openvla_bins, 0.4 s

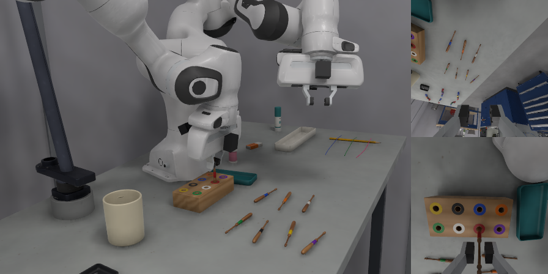R 22 62 1080, -8 94 34, 53 -25 81, 14. L 272 -88 1034, -5 99 -13, 100 4 -7, 28. Camera 1296, -4 -96 -27

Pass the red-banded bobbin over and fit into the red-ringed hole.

129 118 124 128 128 128 82 128 128 128 128 128 128 88
